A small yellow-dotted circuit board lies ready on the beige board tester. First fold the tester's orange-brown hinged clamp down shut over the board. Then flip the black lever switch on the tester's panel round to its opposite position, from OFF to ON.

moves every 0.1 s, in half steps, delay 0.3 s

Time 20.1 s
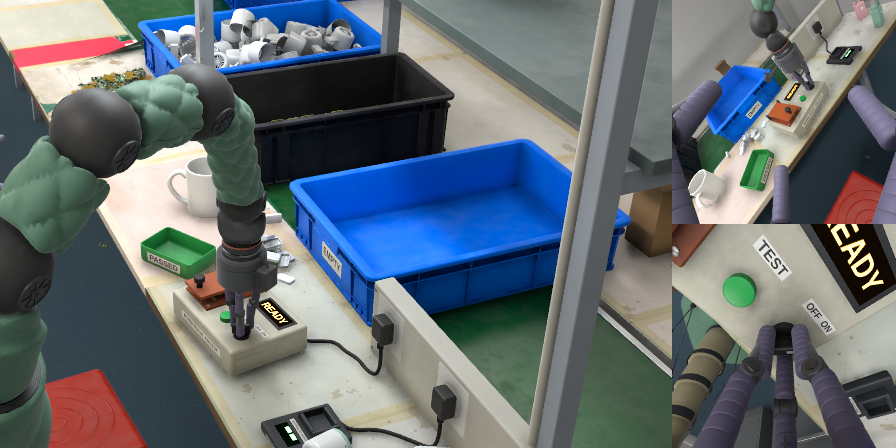C531 R476780636500600500594500533017e465652580 L377718647597515482480512403102e298635614

hold
hold
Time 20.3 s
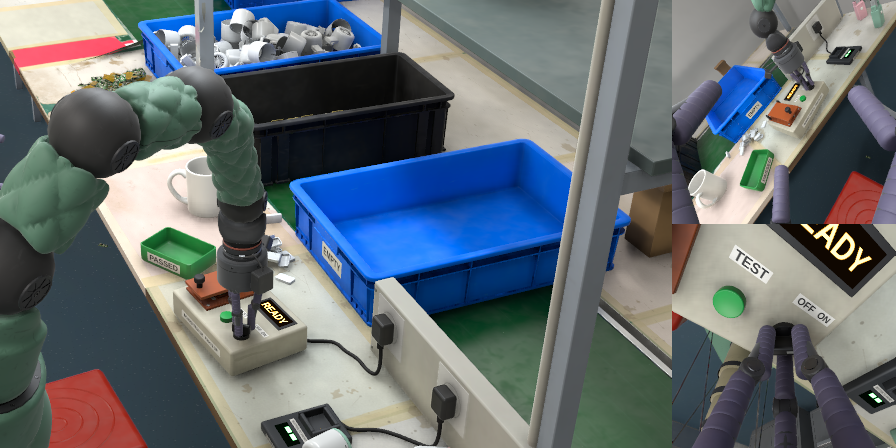C531 R476780636500600500599500514017e464652579 L377718647597515482480512403102e298635614

R498496499
hold
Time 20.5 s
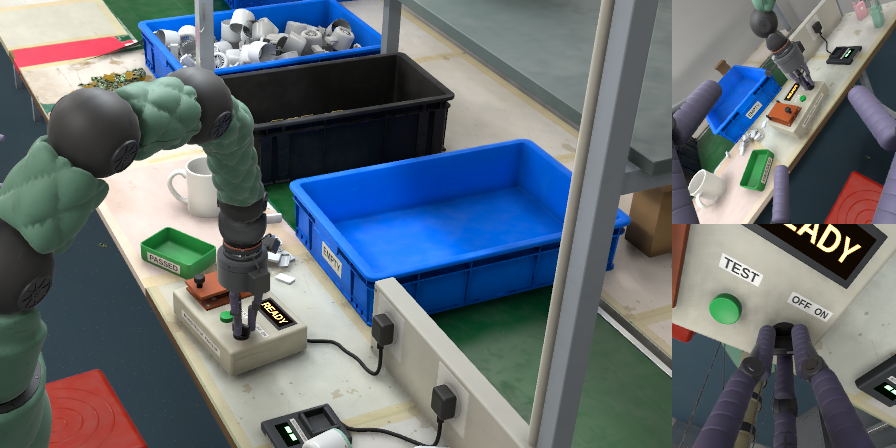C531 R476780636500600500600500507017e464652579 L377718647597515482480512403102e298635614

R498496499501500498513
hold
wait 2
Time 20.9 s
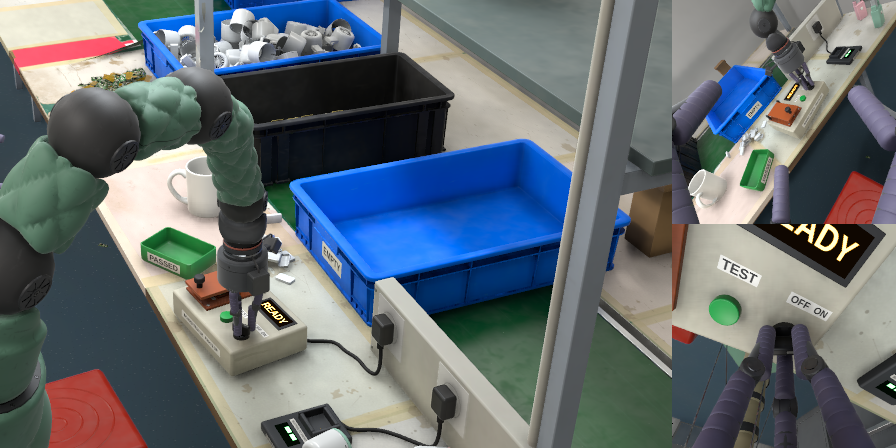C531 R476780636500600500600500506017e464652579 L377718647597515482480512403102e298635614

hold
hold
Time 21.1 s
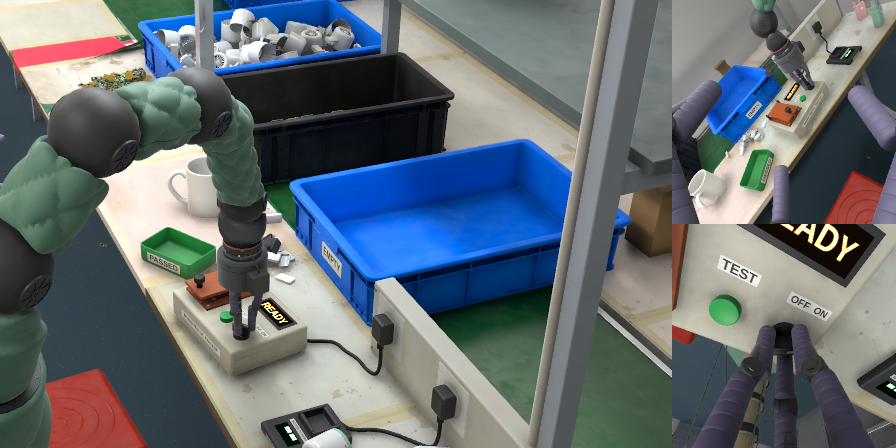C531 R476780636500600500600500506019e464652579 L377718647597515482480512403102e298635614

R500494497
R500474497
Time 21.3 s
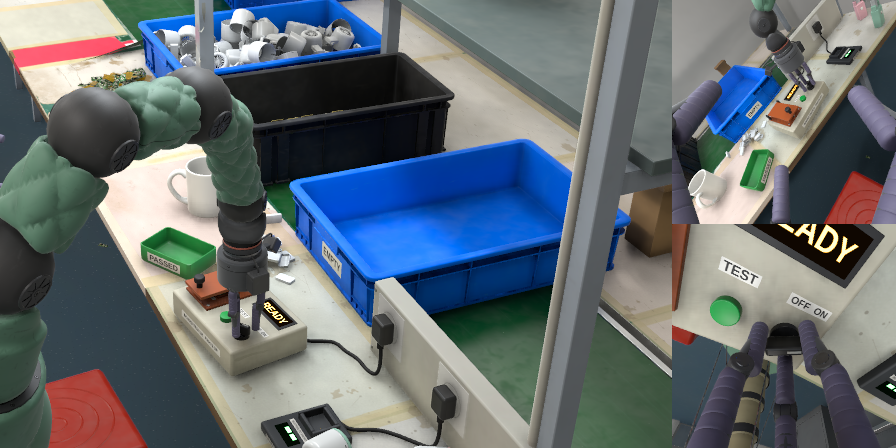C531 R476780636500600500600500506030e464652579 L377718647597515482480512403102e298635614

R497452495503500500540
R494426488512500494540
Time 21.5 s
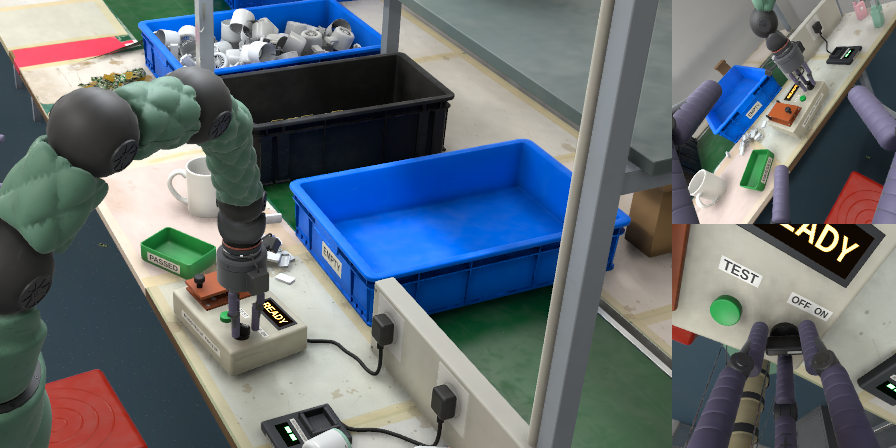C531 R476780636500600500600500506030e464652579 L377718647597515482480512403102e298635614

R489414478522500489540
R484412469531500484540
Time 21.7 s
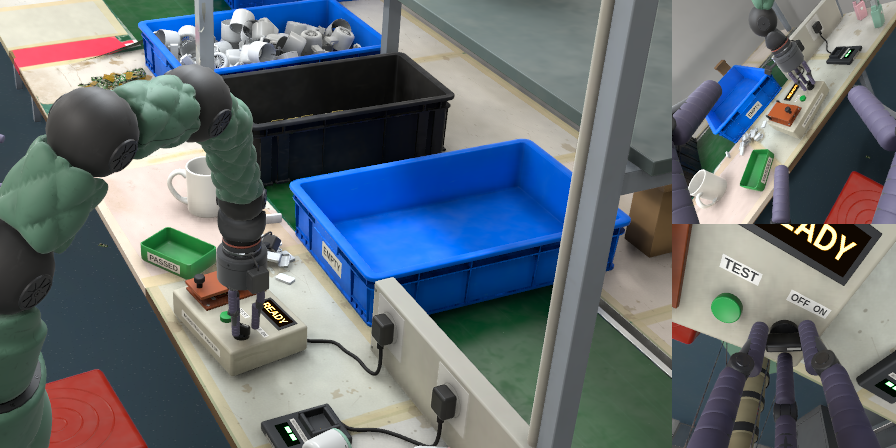C531 R476776636500600501600500506030e464649578 L377718647597515482480512403102e298635614

R479418460535500482540e467424411
R475434454534500481540e462440410
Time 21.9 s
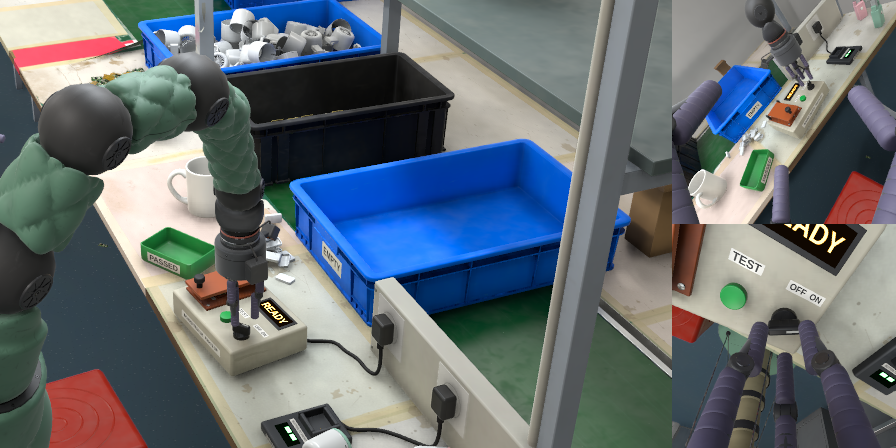C531 R475769634503600507600496506030e462642573 L377718647597515482480512403102e298635614

R474446456531500484540e458460412
R478466467522500489533e465482435
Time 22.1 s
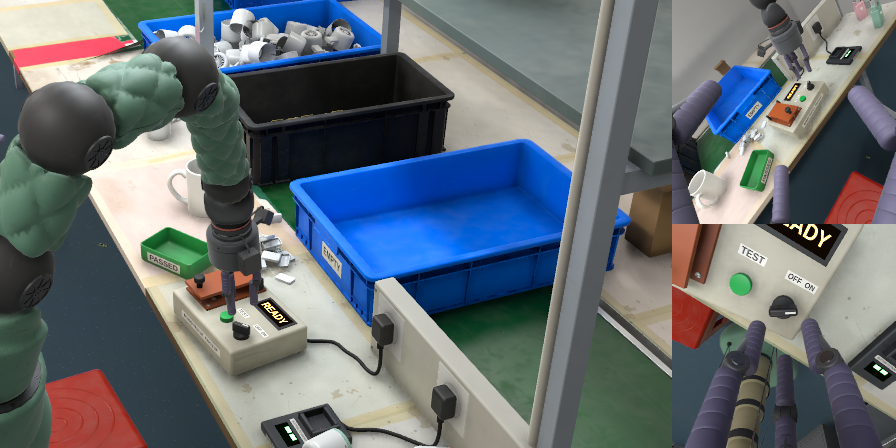C531 R474761631509598517599490505050e459634564 L377718647597514482480513403102e298635614

hold
hold
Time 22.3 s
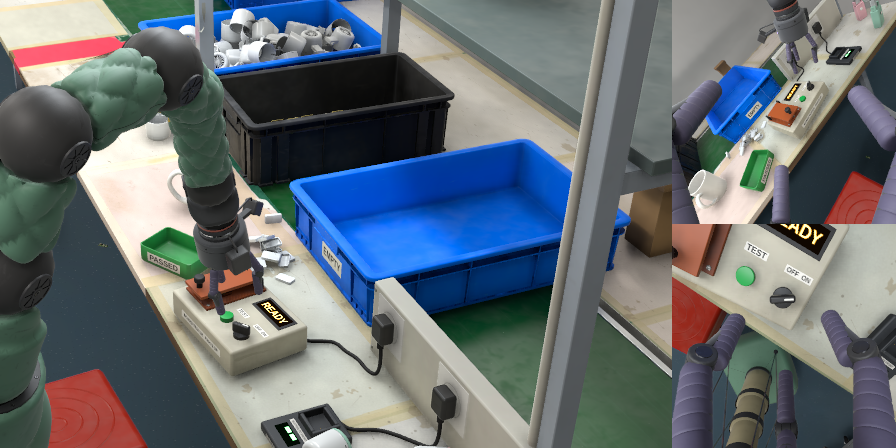C531 R471756627515595527599483504070e455630556 L376718647597514482480512403102e298635614

R501498498
hold
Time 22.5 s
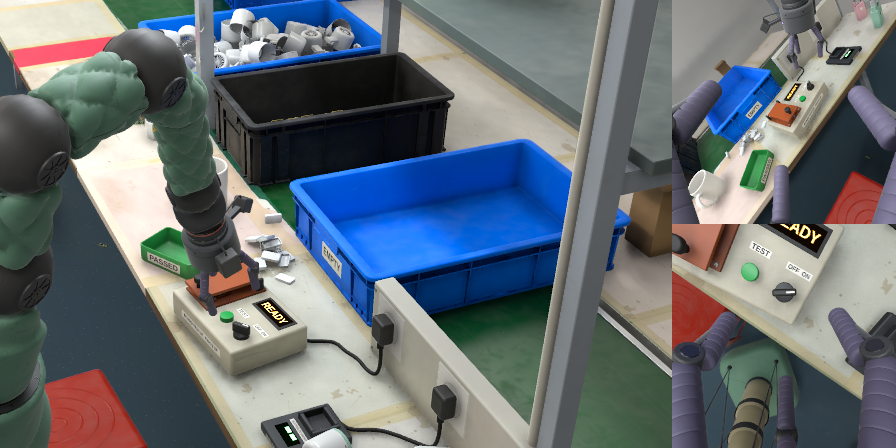C531 R470754625517593532598481503096e453629551 L376718647597514482480513403102e298635615

hold
hold
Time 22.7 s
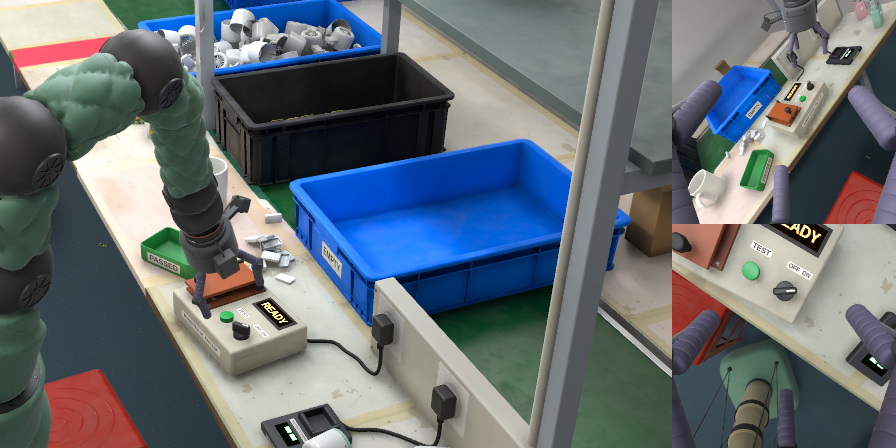C531 R470755625517593532598481503102e453629551 L377718647597515482480512403102e298635615

hold
hold
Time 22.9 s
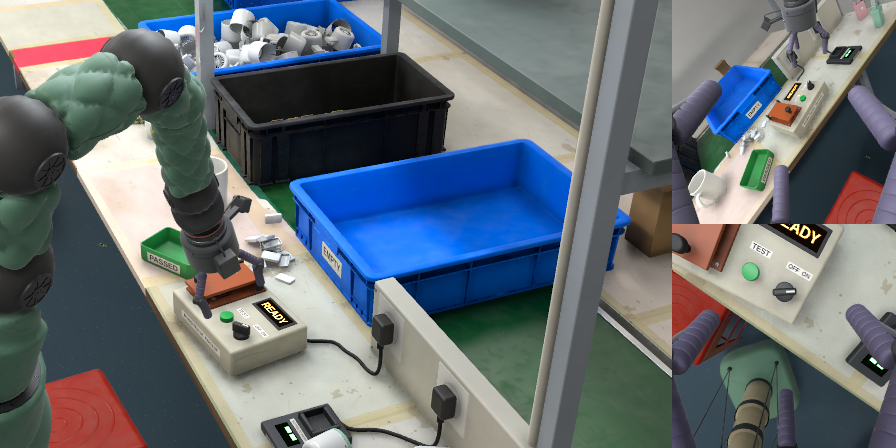C531 R470755625517593531598481503102e453629551 L377718647597515482480512403102e298635615

hold
hold
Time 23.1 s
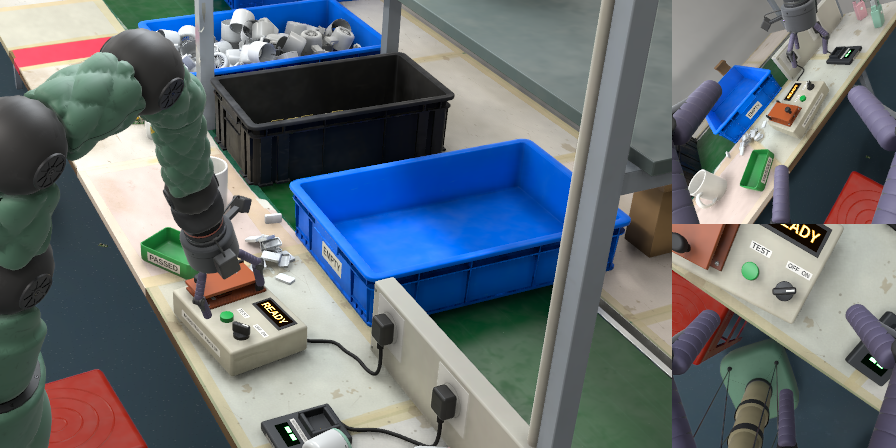C531 R470754625517593531598481503102e453629551 L377718647597515482480513403102e298635615

hold
hold
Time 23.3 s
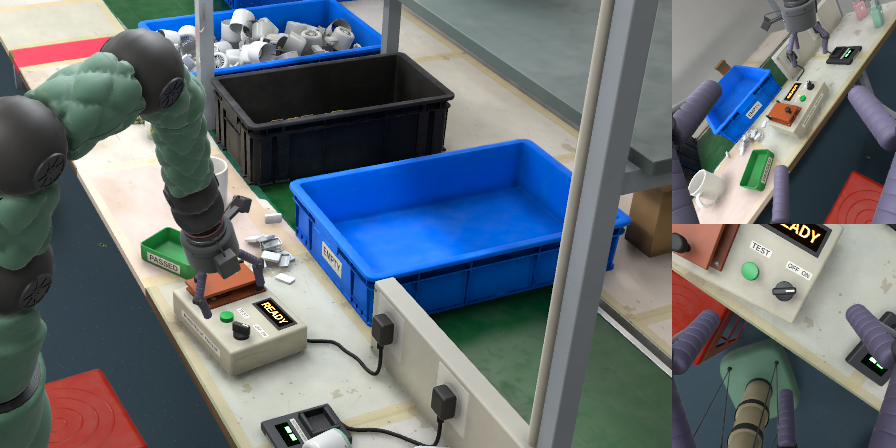C531 R470755625517593531598481503102e453629551 L377718647597515482480512403102e298635615

hold
hold
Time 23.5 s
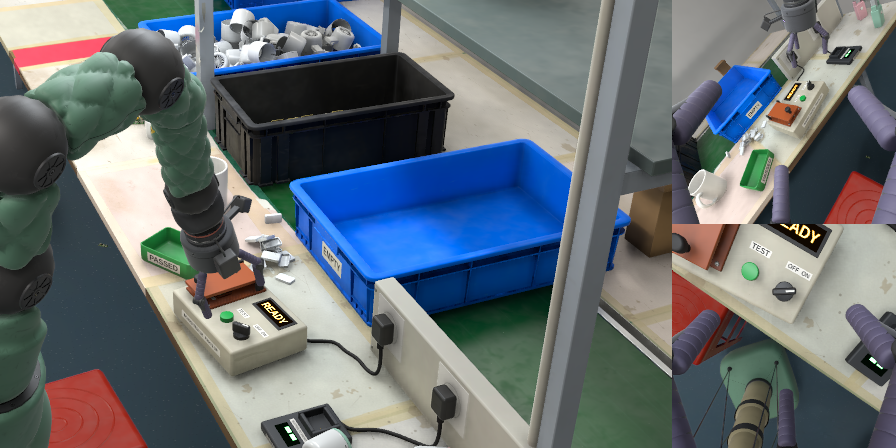C531 R470754625517593531598481503102e453629551 L377718647597515482480512403102e298635615

hold
hold
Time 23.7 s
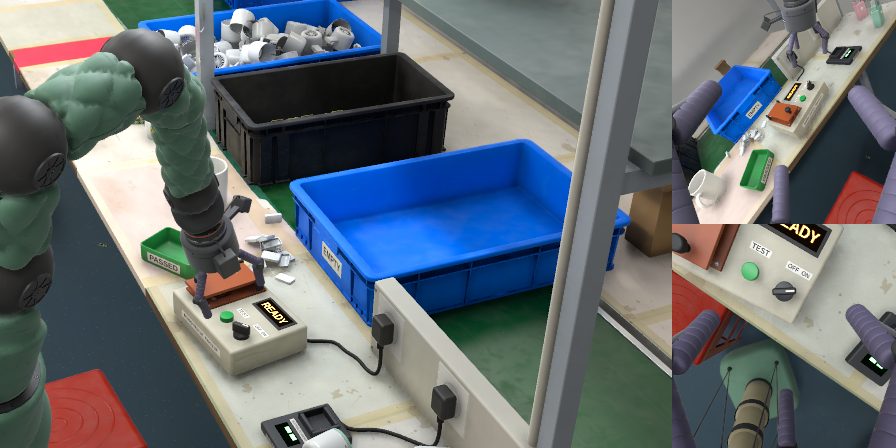C531 R470754625517593531598481503102e453629551 L377718647597515482480512403102e298635615

done
